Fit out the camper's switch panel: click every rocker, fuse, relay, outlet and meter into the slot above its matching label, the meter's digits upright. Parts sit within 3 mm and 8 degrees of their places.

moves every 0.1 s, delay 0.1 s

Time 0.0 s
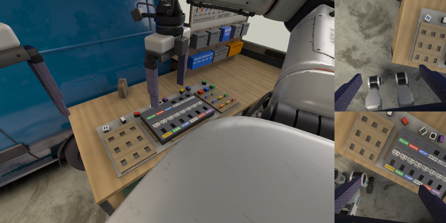C542 R500568345500600500557500582128e574513339 L434555294500600500557500582128e418500222 E445542

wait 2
R501500501500501500500
R502500502500503500500
R503501502500505500500e504502499
R504501503500506501500e505503498
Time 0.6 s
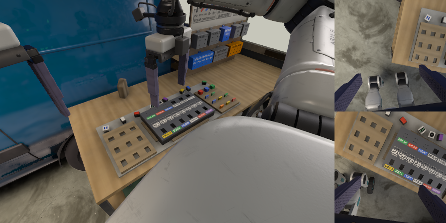C542 R501568346500600500560500580128e575513339 L434555294500600500557500582128e418500222 E445542

R505501504500507501500e507503497
R507502504499509501500e507505497
R507502504499511501500e507507498
R507503505499511501500e507507498
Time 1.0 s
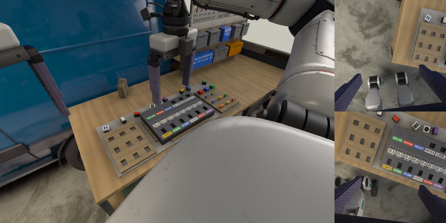C542 R503569347498600499571502571128e578516338 L434555294500600500557500582128e418500222 E445542

R508504505499512500500e507508498
R507505504499513500500e506510499
R506505503498514501500e508511498
R506506502498514501500e508512498
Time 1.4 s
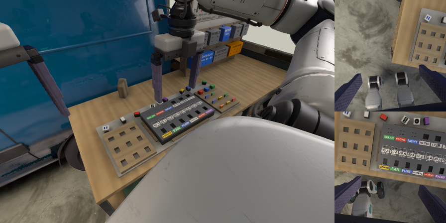C542 R506571349496600497583505555128e581520337 L434555294500600500557500582128e418500222 E445542

R505507502498514501500e506513499
R503508502497514501500e504513500
R501508501497514500500e501513502
R500508500497514500500e499514503
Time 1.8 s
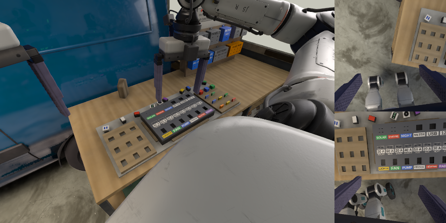C542 R508574350494600494593508535128e583526337 L434555294500600500557500582128e418500222 E445542

R498507499498514500500e498515504
R496507499498513499500e496514505
R495507498498512499500e494511506
R494506499498511499500e494510506
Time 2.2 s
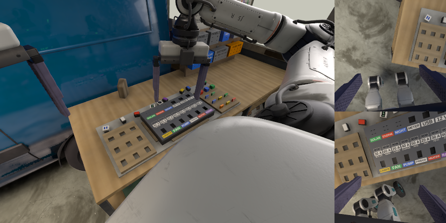C542 R506577349493599492599508515128e581532339 L434555294500600500557500582128e418500222 E445542

R493504499499511499500e493508506
R493504499499511499500e492507506
R493503499500510498500e492506506
R493502499500509498500e491505506
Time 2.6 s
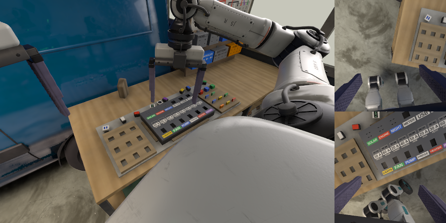C542 R503579349494599492600506498128e578535342 L434555294500600500557500582128e418500222 E445542

R493501500501508498500e491505506
R494501501502508498500e492500505 Le500499500
R494500501502508498500e493496504 Le501499500
R495498501502508498500e491497504
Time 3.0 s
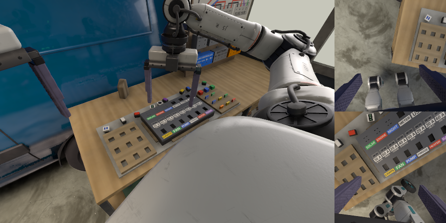C542 R500580349496600494599503487128e574536344 L434556294500600500557500582128e418500222 E445542

R495498502502508498500e492496504 Le501500500
R496498502502506498500e493497503
R498498502502505498500e495497501
R498498502502505498500
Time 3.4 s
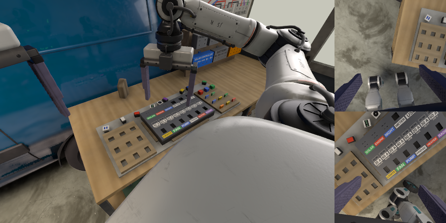C542 R499579350499600498597501476128e571535345 L434555294500600500557500582128e418500222 E445542

R498498502502504499500
R499499501
R500499500501501500500
hold
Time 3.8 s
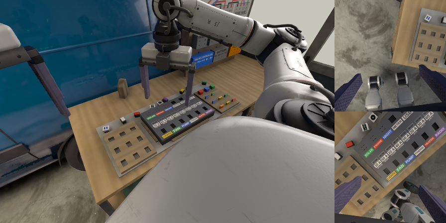C542 R498578350500600500596500472128e570534346 L434556294500600500557500582128e418500222 E445542

hold
R500500501
B500500497
R500500500 B500500492
B500500484
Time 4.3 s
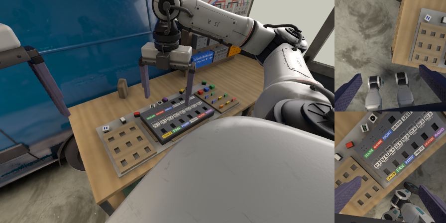C542 R498578351500600500596500472128e570534346 L434556294500600500557500582128e418500222 E445542

B500500476
R501500500500501500500 B500500468
L501500501 B500500462
B500500455
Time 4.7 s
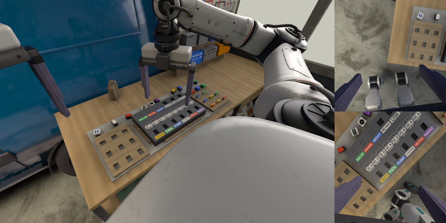C542 R498578351500600500596500471128e572534345 L434556294500600500557500582128e419500223 E445542

B500500449
B500500443
R501500500 B500500438
B500500433
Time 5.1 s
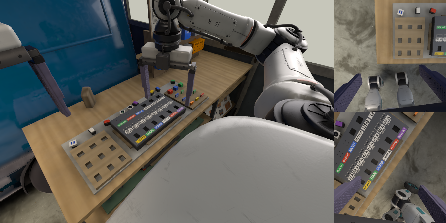C542 R498578351500600500596500471128e573534344 L434556294500600500557500582128e419500224 E445542

B500500429
B500500426
B500500423
B500500421
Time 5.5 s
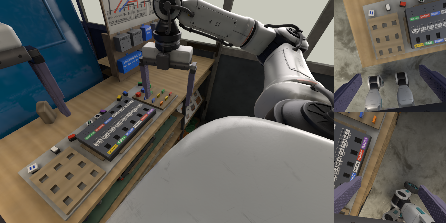C542 R499578351500600500596500471128e574534344 L434556294500600500557500582128e419500225 E445542

B500500420
B500500419
B500500419
B500500420
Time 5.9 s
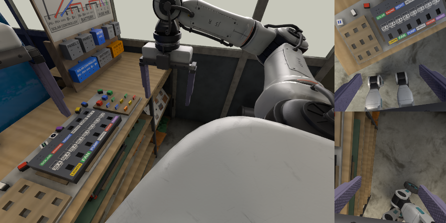C542 R499578351500600500596500471128e574534344 L434556294500600500557500582128e419500225 E445542

B500500422
B500500424
B500500427
B500500431
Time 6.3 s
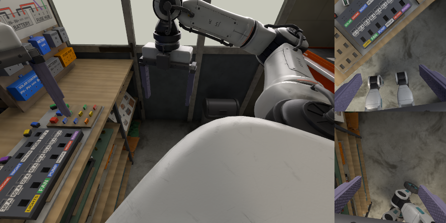C542 R499578351500600500596500471128e574534344 L434556294500600500557500582128e419500225 E445542

B500500435
B500500440
B500500445
B500500451
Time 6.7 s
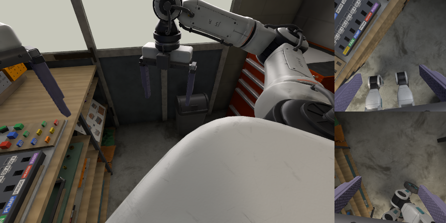C542 R499578351500600500596500471128e573534345 L434556294500600500557500582128e419500224 E445542

B500500458
R499500500 B500500465
B500500471
B500500478
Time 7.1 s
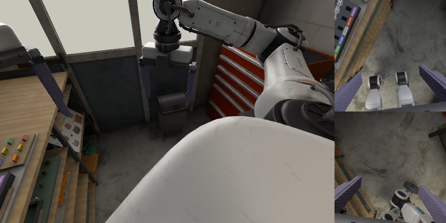C542 R498578351500600500596500471128e571534345 L434556294500600500557500582128e419500223 E445542

B500500486
R499500500 L499500499
B506500499
B519500500
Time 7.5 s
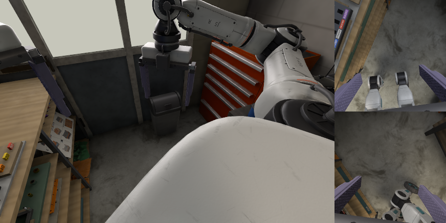C542 R498578351500600500596500471128e569534346 L434555294500600500557500582128e418500222 E445542

B535500500
B547500499
B554500499
B555500499
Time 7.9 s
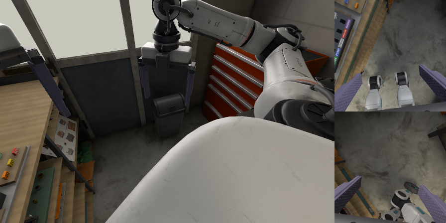C542 R498578351500600500596500471128e567534348 L434556294500600500557500582128e416500223 E445542

B551500499
B543500499
B531500499
B515500499
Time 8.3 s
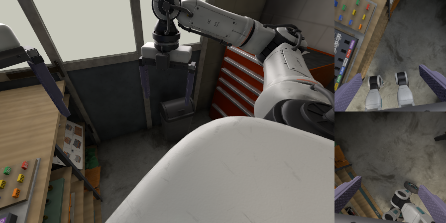C542 R498578351500600500596500471128e569534347 L434556294500600500557500582128e418500222 E445542

B503500502
B498500509
B498500517
B500500525
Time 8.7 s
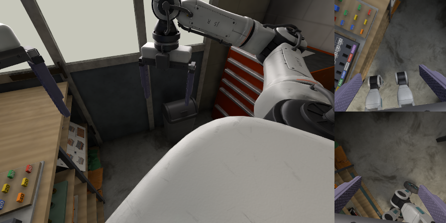C542 R498578351500600500596500471128e568534347 L434555294500600500557500582128e418500221 E445542

R499500500 B501500533
L499500499 B501500540
R499500500 B500500547
R499500500500499500500 B500500554
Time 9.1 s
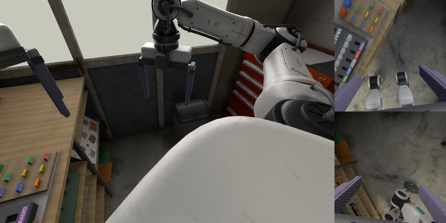C542 R498578351500600500596500471128e567534347 L433556294500600500557500582128e418500219 E445542

B500500560
B500500565
B500500570
B500500573
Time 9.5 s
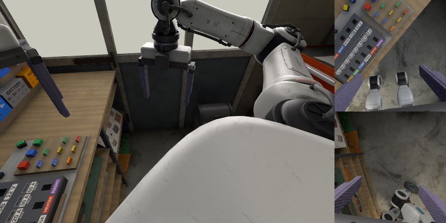C542 R498578351500600500596500472128e565534348 L433556294500600500557500582128e418500219 E445542

B500500576
B500500578
R499500499 B500500580
B500500581
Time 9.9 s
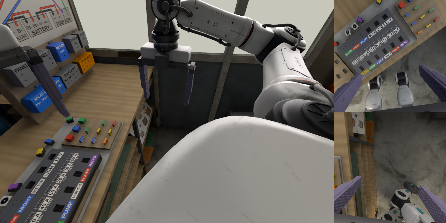C542 R498578351500600500596500472128e565534348 L433556294500600500557500582128e418500218 E445542

R500500500 L499500499 B500500580
B500500578
L500500500 B500500576
B500500573
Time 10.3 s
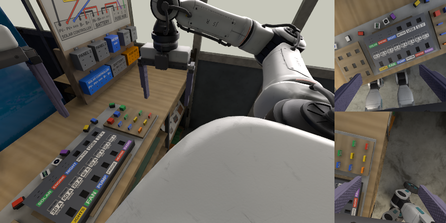C542 R498578351500600500596500472128e569534346 L433556294500600500557500582128e418500221 E445542

B500500570
B500500565
B500500560
B500500554
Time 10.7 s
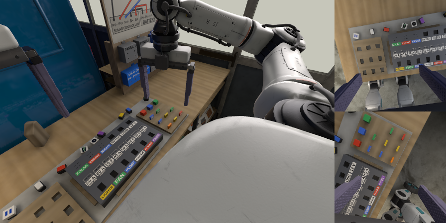C542 R498578351500600500596500472128e566534348 L433556294500600500557500582128e418500219 E445542

R501500500 B500500547
L501500501 B500500540
B500500533
B500500526
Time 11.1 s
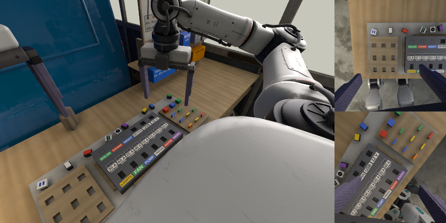C542 R498578351500600500596500472128e568534347 L434556294500600500557500582128e418500220 E445542

B500500517
R501500500500501500500 L501500500 B500500509
hold
hold
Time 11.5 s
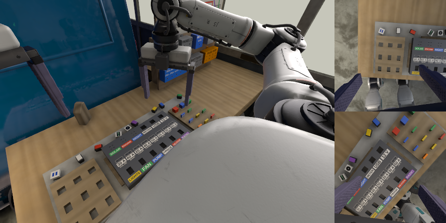C542 R498578351500600500596500471128e569534346 L434556294500600500557500582128e418500222 E445542

hold
hold
E502501
E519508
E547519
